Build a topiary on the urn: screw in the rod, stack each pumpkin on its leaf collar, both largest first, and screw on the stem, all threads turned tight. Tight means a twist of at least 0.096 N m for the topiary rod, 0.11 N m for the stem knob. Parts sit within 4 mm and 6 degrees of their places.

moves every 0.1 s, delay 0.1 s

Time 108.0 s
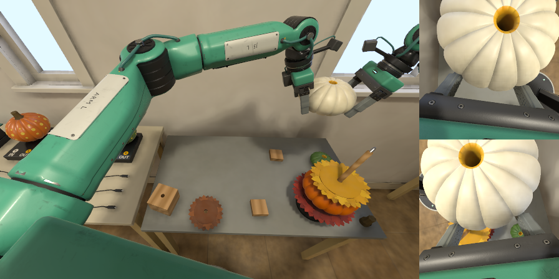C546 R605583366460591506514500599087e641569278 L576584370539592495487500401087e464542345

hold
R494497497 L503496498
hold
B499500499
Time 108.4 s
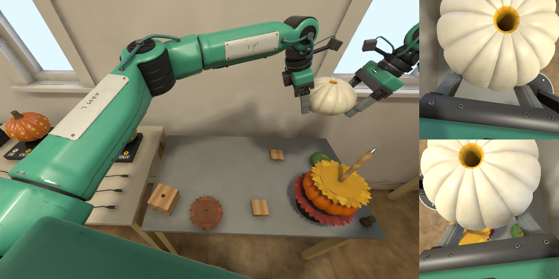C546 R605583366460592505514500599087e642568278 L576583370539592495488499401087e465542345

B499500497
B498499494
B497499491
R495496497501498501500 B496499488
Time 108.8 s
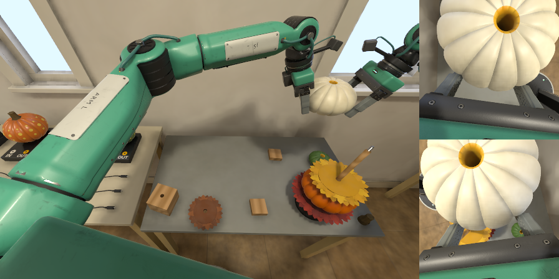C546 R605583366460592505514500599087e642568278 L576583370539592495488499401087e465542345

B495499486
B494498485
B494498484
B494498483
